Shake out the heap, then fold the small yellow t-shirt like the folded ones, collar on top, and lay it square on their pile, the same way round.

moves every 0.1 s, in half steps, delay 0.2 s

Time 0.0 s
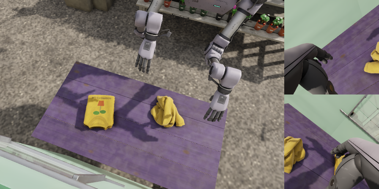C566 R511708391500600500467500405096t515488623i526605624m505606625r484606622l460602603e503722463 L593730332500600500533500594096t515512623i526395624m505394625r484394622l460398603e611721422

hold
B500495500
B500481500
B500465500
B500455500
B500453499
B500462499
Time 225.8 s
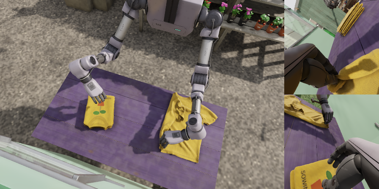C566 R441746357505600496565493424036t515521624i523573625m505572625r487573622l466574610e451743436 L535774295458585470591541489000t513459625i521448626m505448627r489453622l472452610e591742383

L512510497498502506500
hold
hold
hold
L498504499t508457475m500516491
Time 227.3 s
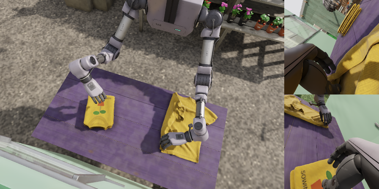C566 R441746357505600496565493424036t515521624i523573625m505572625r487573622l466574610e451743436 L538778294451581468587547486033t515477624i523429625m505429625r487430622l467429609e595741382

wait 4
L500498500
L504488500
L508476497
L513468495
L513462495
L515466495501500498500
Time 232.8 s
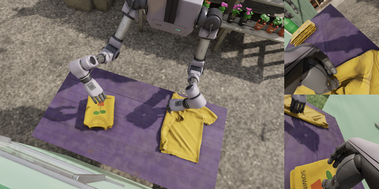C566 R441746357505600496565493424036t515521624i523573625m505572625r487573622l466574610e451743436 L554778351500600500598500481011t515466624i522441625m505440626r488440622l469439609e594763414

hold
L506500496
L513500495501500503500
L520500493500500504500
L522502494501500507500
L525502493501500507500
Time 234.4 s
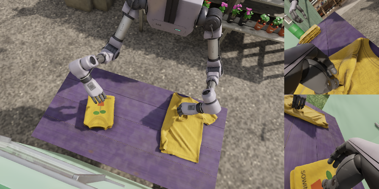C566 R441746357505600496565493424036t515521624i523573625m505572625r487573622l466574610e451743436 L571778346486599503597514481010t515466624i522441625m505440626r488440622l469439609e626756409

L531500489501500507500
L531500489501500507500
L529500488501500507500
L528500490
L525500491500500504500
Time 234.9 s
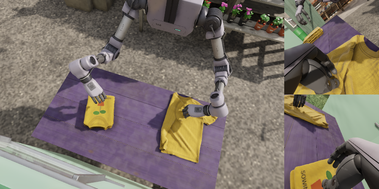C566 R441746358505600496565493424036t515521624i523573625m505572625r487573622l466574610e451743436 L578778343480598504596520481010t515466624i522441625m505440626r488440622l469439609e634752408

L523502492500500504500
L521500491500500504500
L518500493500500504500
L516500494500500504500
L510502498
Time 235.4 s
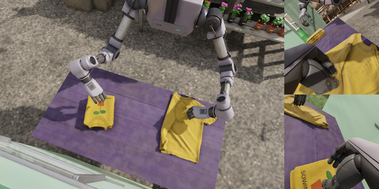C566 R441746358505600496565493424036t515521624i523573625m505572625r487573622l466574610e451743436 L585778340475597504595525481010t515466624i522441625m505440626r488440622l469439609e641747407

L504500500
hold
hold
L510486496
L521470491
L530456485
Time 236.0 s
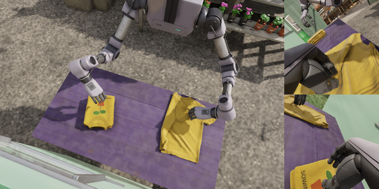C566 R441746358505600496565493424036t515521624i523573625m505572625r487573622l466574610e451743436 L586778340474597505595526481010t515466624i522441625m505440626r488440622l469439609e643745407

L532450481498500499500
L527448477494498500500
L521446470489496500500
L516448463487496501500
L510450456487496501500
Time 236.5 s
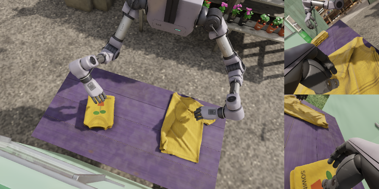C566 R441746357505600496565493424036t515521624i523573625m505572625r487573622l466574610e451743436 L593766335475597501595525481010t515466624i522441625m505440626r488440622l469439609e651736403

L504458458489496500500
L500468463492498499500
L499482478494500500500
hold
hold
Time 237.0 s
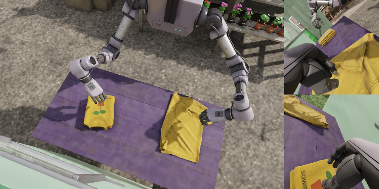C566 R441746357505600496565493424036t515521624i523573625m505572625r487573622l466574610e451743436 L595755325475596492595523482010t515466624i522441625m505440626r488440622l469439609e649733397

hold
L484500491500498500500
L468500482499498497500
L455500477499498497500
L450502475499496497500
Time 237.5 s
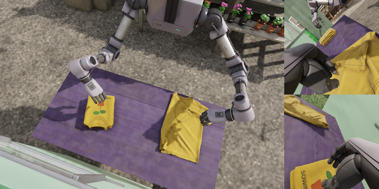C566 R441746358505600496565493424036t515521624i523573625m505572625r487573622l466574610e451743436 L594755324475596490596523482010t515466624i522441625m505440626r488440622l469439609e647734396

L446504473499496497500
L443504470500496496500
L440504468498496495500
L434506466
L433510468497496497500
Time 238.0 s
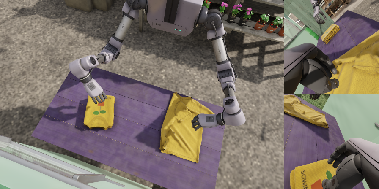C566 R441746358505600496565493424036t515521624i523573625m505572625r487573622l466574610e451743436 L580756316478597489597520485010t515466624i522441625m505440626r488440622l469439609e625741388

L434510466498496495500
L434512466498496495500
L430514464498496495500
L432516467498496495500
L433514468497496497500
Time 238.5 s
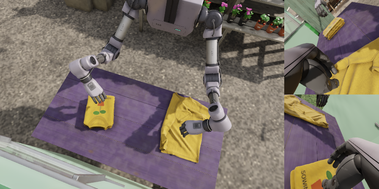C566 R441746358505600496565493424036t515521624i523573625m505572625r487573622l466574610e451743436 L564758308482598487598516487010t515466624i522441625m505440626r488440622l469439609e607741382

L434516466495496496500
L436518467496496494500
L433520468499496493500
L435522468501496492500
L437526469501498492500
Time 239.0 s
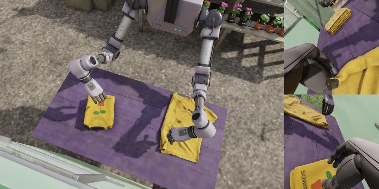C566 R441746358505600496565493424036t515521624i523573625m505572625r487573622l466574610e451743436 L546762299487598485599512490010t515466624i522441625m505440626r488440622l469439609e588736378

L444530472501498492500
L464536483501498492500
L483538493500498494500
L497542497
L503540497
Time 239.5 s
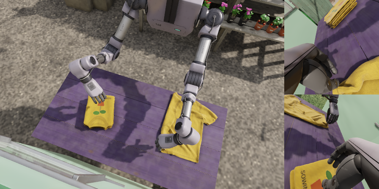C566 R441746357505600496565493424036t515521624i523573625m505572625r487573622l466574610e451743436 L532771292495599487600504492010t515466624i522441625m505440626r488440622l469439609e573721372

L503526499
L503508499
hold
hold
L500500500
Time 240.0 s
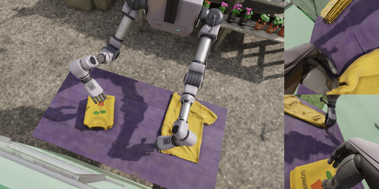C566 R441746357505600496565493424036t515521624i523573625m505572625r487573622l466574610e451743436 L532778292495599487600504493010t515466624i522441625m505440626r488440622l469439609e573720371

hold
L505500498
L510500496498500504500
L518502494496502505500
L524504495496502505500
L526504494495500507500
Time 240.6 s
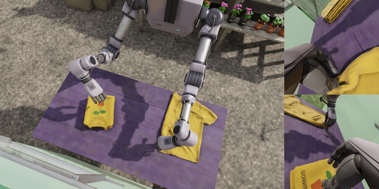C566 R441746357505600496565493424036t515521624i523573625m505572625r487573622l466574610e451743436 L533777291494599486600505493010t515466624i522441625m505440626r488440622l469439609e574720371

L530502491492500508500
L530502491492500508500
L530502491494500508500
L530500491494498508500
L530502491492496508500
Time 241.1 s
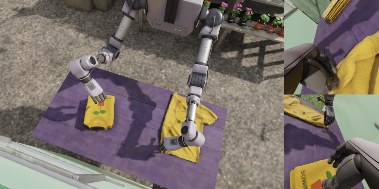C566 R441746358505600496565493424036t515521624i523573625m505572625r487573622l466574610e451743436 L540778289488597480599511492010t515466624i522441625m505440626r488440622l469439609e580725372

L529502493492496508500
L526502494495498507500
L523500492495498507500
L518502493496498505500
L512502497497498503500
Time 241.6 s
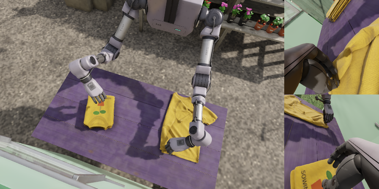C566 R441746358505600496565493424036t515521624i523573625m505572625r487573622l466574610e451743436 L548778286482595475598517493010t515466624i522441625m505440626r488440622l469439609e587730373

hold
hold
hold
hold
hold
hold
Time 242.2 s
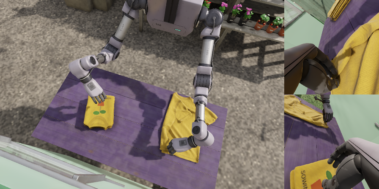C566 R441746358505600496565493424036t515521624i523573625m505572625r487573622l466574610e451743436 L550778286480594473598519494010t515466624i522441625m505440626r488440622l469439609e590731374

hold
L508484501499498502500
L518466499498496504500
L529454499497496503500
L534450501497494503500
L538448507502492501500
L542448513508490501500
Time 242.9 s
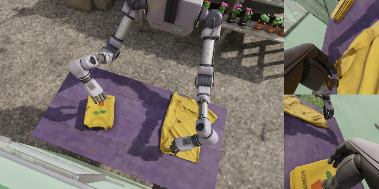C566 R441746357505600496565493424036t515521624i523573625m505572625r487573622l466574610e451743436 L554771285480593470598520496010t515466624i522441625m505440626r488440622l469439609e593733375

L544448519511490500500
L550446525511490500500
L551450534511490500500
L553454540511490500500
L549460542509492499500
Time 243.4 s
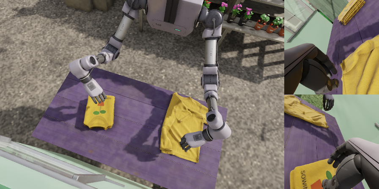C566 R441746357505600496565493424036t515521624i523573625m505572625r487573622l466574610e451743436 L567756291482595476598520508010t515466624i522441625m505440626r488440622l469439609e606737379

L547466544509492499500
L541474541509494499500
L535480534506494500500
L519490521
hold
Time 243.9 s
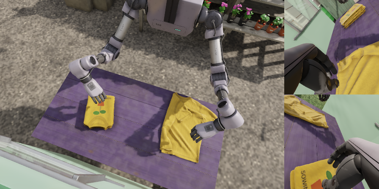C566 R441746358505600496565493424036t515521624i523573625m505572625r487573622l466574610e451743436 L578748302484597481597519516010t515466624i522441625m505440626r488440622l469439609e622739384

hold
hold
L515500511501504498500t500502500i500498500m500498500r500498500l500499500
L531500524502506496500t500505500i500495500m500495500r499495500l499495500
L542502533502508496500t500508500i501492500m500492500r499491500l498492500
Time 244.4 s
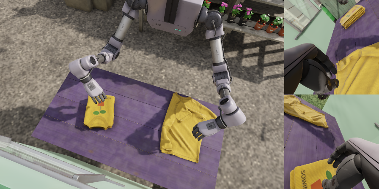C566 R441746357505600496565493424036t515521624i523573625m505572625r487573622l466574610e451743436 L579747304484597481597519516010t515466624i522440625m505440626r488440622l469439609e624739385

L544506536503508497500t500510500i501490500m500491500r499490500l498491500
L545508536503510497500t500507500m500493500
L547510537502510494500
L548516540502512494500i500499500
L548518540502512494500
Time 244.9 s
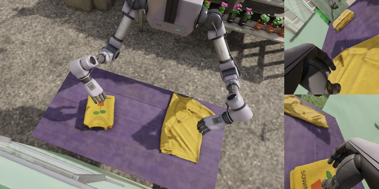C566 R441746357505600496565493424036t515521624i523573625m505572625r487573622l466574610e451743436 L590748312486598484598515509032t515477624i523429625m505430625r487429622l467429609e637737390

L547522537502512494500
L545524536502512494500
L542528535504514495500
L536530533505514493500
L531532528503512493500
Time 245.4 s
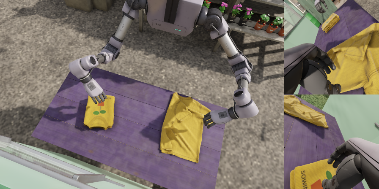C566 R441746357505600496565493424036t515521624i523573625m505572625r487573622l466574610e451743436 L603754323490599487599510498033t515477624i523429625m505429626r487429622l467428609e653730399

L529534525502512494500
L526536522504510495500
L523540518507506494500
L517548516509502495500
L512552512510502498500
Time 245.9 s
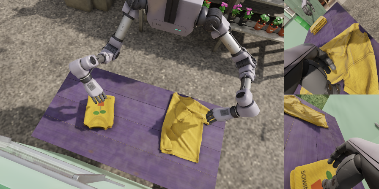C566 R441746358505600496565493424036t515521624i523573625m505572625r487573622l466574610e451743436 L611763330494599491599505488033t515477624i523429625m505429626r487429622l467428609e659727404

L508552508508500497500
L502544501508500497500
L501540498
L499532497505500498500
L500520500
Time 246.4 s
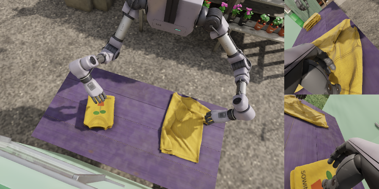C566 R441746357505600496565493424036t515521624i523573625m505572625r487573622l466574610e451743436 L613777332496600499599503487033t515477624i523429625m505429626r487429622l467428609e653735405

hold
hold
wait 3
L500502500
L500504500
L500506500
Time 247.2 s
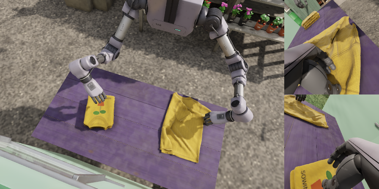C566 R441746357505600496565493424036t515521624i523573625m505572625r487573622l466574610e451743436 L613779332497600501599503488033t515477624i523429625m505429626r487429622l467428609e652737404

L500506500
L500506500
L500506500
L498506499
L498506499
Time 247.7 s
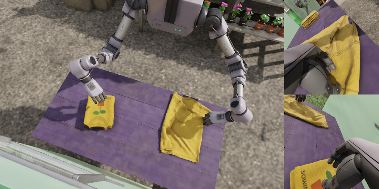C566 R441746358505600496565493424036t515521624i523573625m505572625r487573622l466574610e451743436 L613780332497600501599503487033t515477624i523429625m505429626r487429622l467428609e651737404

hold
hold
L499504502t500497500i500503500m500504500r500504500l501504500
Lt500495500i500505500m500505500r501506500l501505500
Lm500505500
L499506502t500495500i500505500m500506500r501506500l501504500
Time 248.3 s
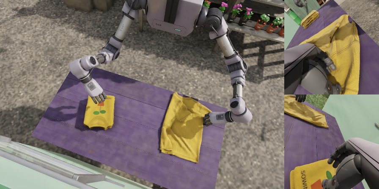C566 R441746357505600496565493424036t515521624i523573625m505572625r487573622l466574610e451743436 L613781332498600500599502488031t515477624i523430625m505431626r487430622l467430609e651738404

Lt500496500i500505500m500506500r501506500l501504500
Lt500496500i500505500m500506500r501506500l501504500
Lt500495500i499505500m500506500r501506500l501504500
Lt500495500i499506500m500506500r501506500l501504500
Lt500495500i499506500m500506500r501506499l501504500
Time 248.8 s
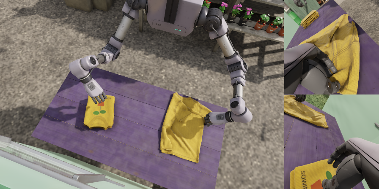C566 R441746357505600496565493424036t515521624i523573625m505572625r487573622l466574610e451743436 L614781332498600500599502488018t515471624i522438626m505439626r488440622l469437609e651738404

Lt500495500i499506500m500506500r501506499l501504500
Lt500495500i499506500m500506500r501506500l501504500
L499508502t500494500i499507500m500506500l501504500
L499506502t500494500i499507499m500507499r500505500l501504500
Lt500493499i499507498m500505499l501504500
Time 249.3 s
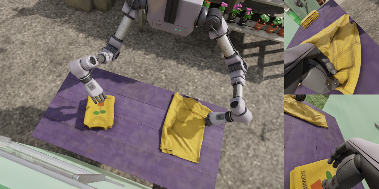C566 R441746357505600496565493424036t515521624i523573625m505572625r487573622l466574610e451743436 L613781332498600500599502487005t515466625i521445626m505447626r489448622l470443609e651738404

Lt501490497i499507498m500504498l501505500
Lt503474490i499515494m500508496l501505500
Lt505461480i498522489m500512493
Lt506458476i498525487m500513492
hold
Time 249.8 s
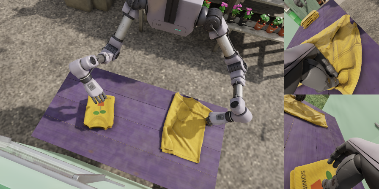C566 R441746357505600496565493424036t515521624i523573625m505572625r487573622l466574610e451743436 L613781332498600500599502487000t515463625i521449626m505451626r489453622l471449609e651738404

Lt507459477
hold
hold
Lt507459477m500514493
hold
L499508502
hold
L499506502
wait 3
L498496504498500499500
L498488504496500498500
L496478505494500498500
L495472502494500498500
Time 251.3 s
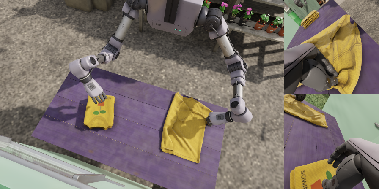C566 R441746357505600496565493424036t515521624i523573625m505572625r487573622l466574610e451743436 L613781332498600500599502487000t514462625i521449626m505451626r489453622l472451609e651737405

L494470504492500499500
L491472505492500499500
L491470507493498497500
L487470505493498497500
L482468507490496498500
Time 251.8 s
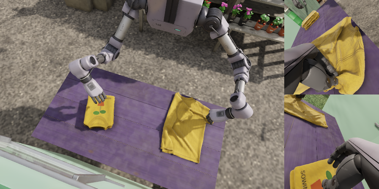C566 R441746357505600496565493424036t515521624i523573625m505572625r487573622l466574610e451743436 L612774333500600494599500487000t514462625i521449626m505451626r489453622l472451609e656734407

L479468509490494498500
L473468513490494498500
L469470513490494498500
L467476512490492498500
L465484511491492496500
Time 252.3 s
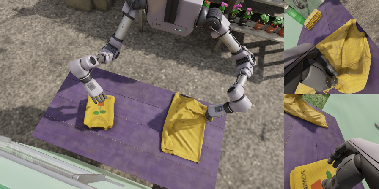C566 R441746358505600496565493424036t515521624i523573625m505572625r487573622l466574610e451743436 L607766335503599485600496492000t514462625i521449626m505451626r489453622l472451609e662728409

L461492514491494496500
L459496515491496496500
L456496516493496497500
L454496516493496495500
L454498516493496495500
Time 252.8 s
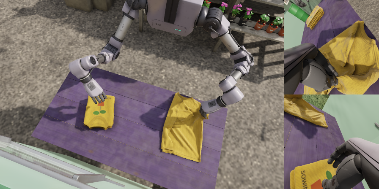C566 R441746357505600496565493424036t515521624i523573625m505572625r487573622l466574610e451743436 L598762338507597477600492498000t514462625i521449626m505451626r489453622l472451609e660733412

L456500516493496495500
L460500513495496496500
L462502512498496495500
L465508511
L465512511502500494500
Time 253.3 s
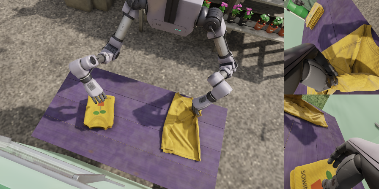C566 R441746358505600496565493424036t515521624i523573625m505572625r487573622l466574610e451743436 L586761342512595472599488503000t514462625i521449626m505451626r489453622l472451609e637753413

L469516511504500495500
L470520509504500495500
L474522506504500495500
L475524507504498495500
L477524508
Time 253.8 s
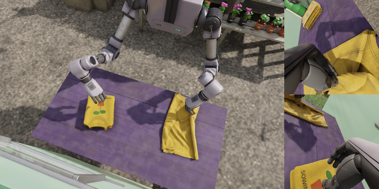C566 R441746357505600496565493424036t515521624i523573625m505572625r487573622l466574610e451743436 L577765345516595474599484503000t514462625i521449626m505451626r489453622l472451609e614762416

L480524507502500496500
L482522506502500496500
L486518503502500496500
L490512502
hold
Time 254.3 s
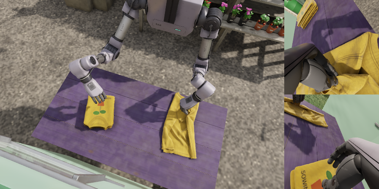C566 R441746358505600496565493424036t515521624i523573625m505572625r487573622l466574610e451743436 L572771346519595477598481504000t514462625i521449626m505451626r489453622l472451609e600765420

hold
hold
hold
hold
L496506500502500501500
L488512502503500503500
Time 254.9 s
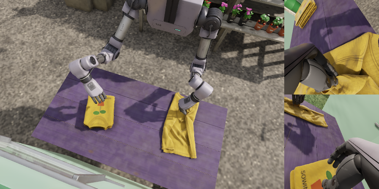C566 R441746357505600496565493424036t515521624i523573625m505572625r487573622l466574610e451743436 L571772347520595477598480503000t514462625i521449626m505451626r489453622l472451609e599765420

L486516503502500505500
L486516503502502505500
L493510501
hold
hold
